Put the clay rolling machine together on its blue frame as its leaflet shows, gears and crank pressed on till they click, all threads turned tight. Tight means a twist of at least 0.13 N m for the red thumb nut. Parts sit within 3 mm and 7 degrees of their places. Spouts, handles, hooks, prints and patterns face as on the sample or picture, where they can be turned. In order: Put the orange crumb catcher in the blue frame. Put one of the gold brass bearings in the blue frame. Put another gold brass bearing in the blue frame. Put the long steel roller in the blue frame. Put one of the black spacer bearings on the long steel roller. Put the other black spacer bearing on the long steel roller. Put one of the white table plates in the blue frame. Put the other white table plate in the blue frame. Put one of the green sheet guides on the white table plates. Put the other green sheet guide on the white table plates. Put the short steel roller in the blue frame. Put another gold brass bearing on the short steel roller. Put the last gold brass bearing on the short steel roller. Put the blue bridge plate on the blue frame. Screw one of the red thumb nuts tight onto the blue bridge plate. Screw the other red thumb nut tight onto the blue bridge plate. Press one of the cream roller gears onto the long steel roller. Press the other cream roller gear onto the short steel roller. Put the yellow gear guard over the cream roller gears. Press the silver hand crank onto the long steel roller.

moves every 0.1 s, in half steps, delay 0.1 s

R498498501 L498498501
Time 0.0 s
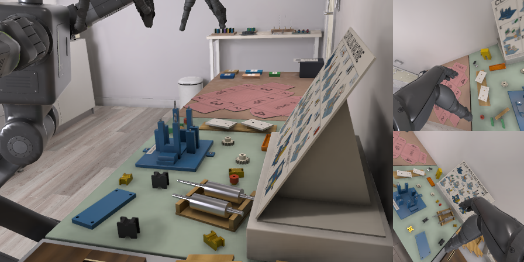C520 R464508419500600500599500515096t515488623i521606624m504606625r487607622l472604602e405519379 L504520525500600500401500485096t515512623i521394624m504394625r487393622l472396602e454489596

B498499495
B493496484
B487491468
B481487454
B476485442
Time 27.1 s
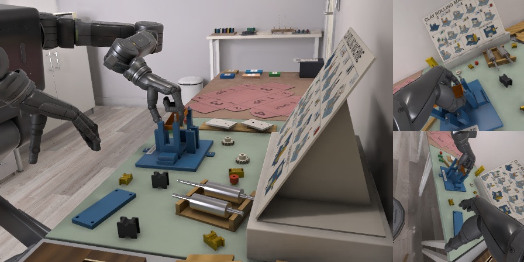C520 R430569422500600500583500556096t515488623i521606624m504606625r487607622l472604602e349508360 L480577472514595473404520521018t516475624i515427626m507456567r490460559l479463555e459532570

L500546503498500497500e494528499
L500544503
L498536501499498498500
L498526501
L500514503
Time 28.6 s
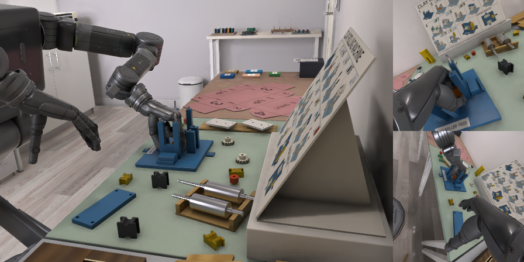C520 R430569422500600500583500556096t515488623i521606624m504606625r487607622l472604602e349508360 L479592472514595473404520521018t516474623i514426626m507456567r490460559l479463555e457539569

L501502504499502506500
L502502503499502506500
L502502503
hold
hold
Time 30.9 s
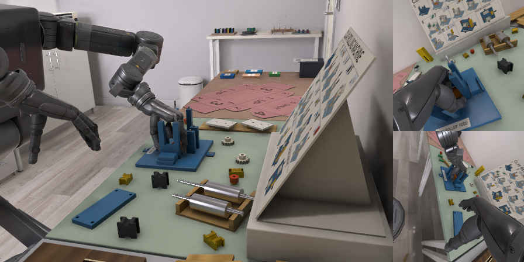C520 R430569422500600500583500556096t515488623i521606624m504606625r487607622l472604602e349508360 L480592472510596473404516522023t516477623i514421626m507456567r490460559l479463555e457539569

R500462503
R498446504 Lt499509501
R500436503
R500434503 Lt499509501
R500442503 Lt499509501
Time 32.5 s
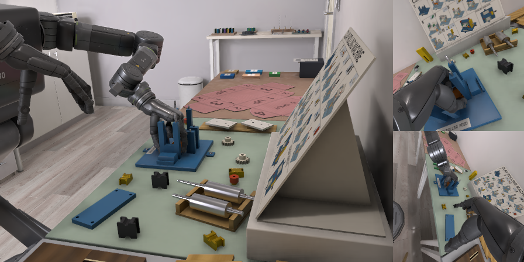C520 R430548419500600500584500554096t515488623i521606624m504606625r487607622l472604602e346503361 L480592472510596473404516522026t516480624i514421626m507456567r490460559l479463555e457539569

R501494476499508498500e481500502 Le501496502
R501494472500510497500e478504502 Lt499507500
R500494467502510499500e474506500
R498494466502512499500e478508502 Lt499506501
R499496463502512499500e476510501 Lt499505501
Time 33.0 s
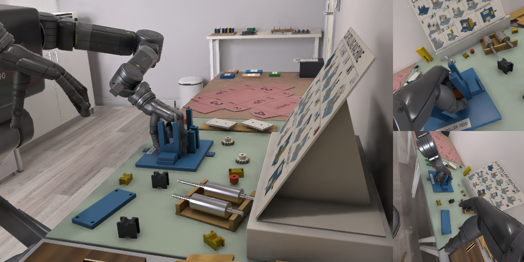C520 R430547410502600501589498546096t515488623i521606624m504606625r487607622l472604602e340504362 L480592472510596474404516522027t516481623i514421626m507456567r490460559l479463555e458538569

R498496461500512497500e476516501
R498496461503514498500e476520501
R498498461503514498500e478522502 Lt499505501
R499500463506512498500e478524502
R500502464508510497500e481530502 Lt499504501
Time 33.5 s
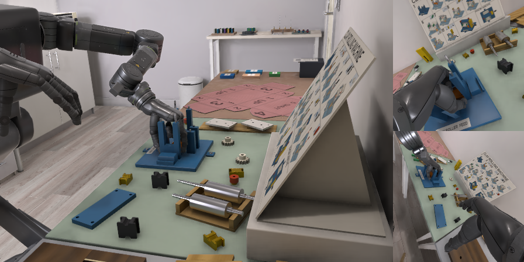C520 R430547399504600505594494534096t515488623i521606624m504606625r487607622l472604602e334510362 L480592472510596474404516522026t516480624i514421626m507456567r490460559l479463555e458538569

R502504468508510497500e486534501
R503506472508510497500e492536499 Lt499504500
R504508476509508498500e493536501
R508512481509506498500e496528501
R513512487509504498500e499510498
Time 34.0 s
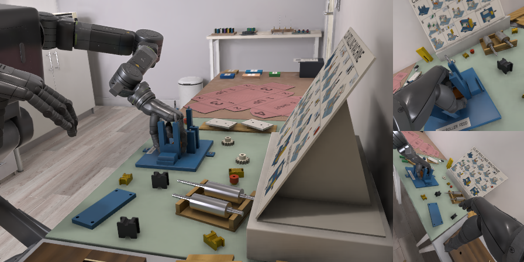C520 R432550392508599513596489526096t515488623i521606624m504606625r487607622l472604602e331519362 L480592472509596474404516522026t516480623i514421626m507456567r490460559l479463555e458538569

R516512495509502498500e514546499 Le498504504
R520512502510500497500e522562498
R530514512510496497500e536568497 Lt499503501
R538516519509492498500e548552496
R539512523507490499500e548532496
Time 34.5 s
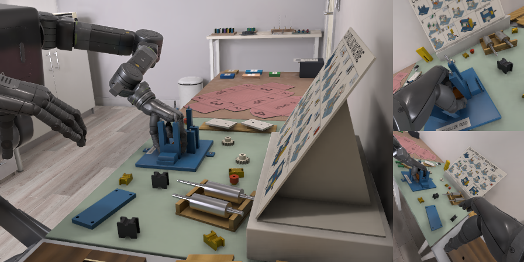C520 R437554392509597521595485526096t515488623i521606624m504606625r487607622l472604602e337529361 L480592472510596474404516522026t515479624i514421626m507456567r490460559l479463555e457538569

R534510524504490499500e542522498 Lt499503500
R533504525503490500500e542514498 Lt499503500
R532502528500490500500e544508498
R533500530499490498500e546504500 Lt499502500
R533498530497488500500e546496500 L499504506499500498500
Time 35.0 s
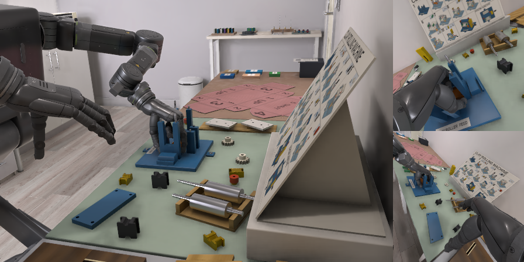C520 R447556399507597524592485535096t515488623i521606624m504606625r487607622l472604602e349533361 L480592472509596474404515522026t516480624i514421626m507456567r490460559l479463555e458538569

R531496529496488501500e546490500
R529494531493488501500e546486500 L498504504
R527494527491488502500e544484501 Lt498501500
R526492523490490500500e541480503
R524490521490490500500e538476503
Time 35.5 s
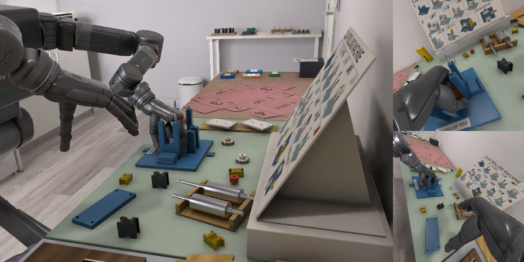C520 R455555406503598518588489546096t515488623i521606624m504606625r487607622l472604602e362529361 L480592472510596474404516522026t516480623i514421626m507456567r490460559l479463555e458538569

R520490520488492501500e532474502 Lt499500500
R518490516488492501500e531476504
R518488514490494500500e527474505
R514490512490494500500e524476504 Lt499500500
R512490509490494500500e518478504
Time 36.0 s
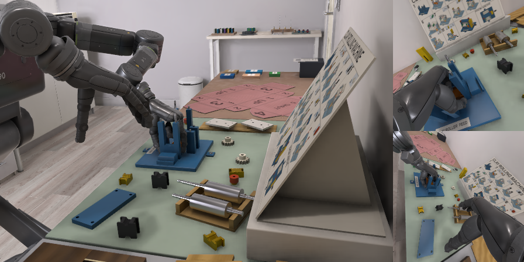C520 R460553409501600508585495553096t515488623i521606624m504606625r487607622l472604602e370522363 L480592472510596474404516522025t516479623i514421626m507456567r490460559l479463555e458538569

R509492505490496500500e519480505
R508490504490498500500e517482505 Lt499500500
R505492503493498501500e510484503
R505494503496498501500e507488502
Re504492502 Lt499499500
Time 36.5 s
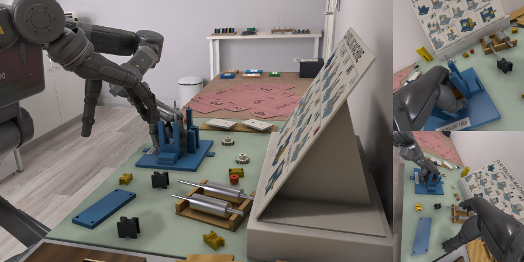C520 R462551409500600501583499556096t515488623i521606624m504606625r487607622l472604602e374518364 L479592472510596474404516522025t516479623i514421626m507456567r490460559l479463555e458538569

R500496503497500500500
hold
hold
hold
R508494497t500504501i500497501m500496500r500496500l500497502 L501488504
R518492491499498498500t500509501i500491501m500491500r500491500l500493504 L501474504
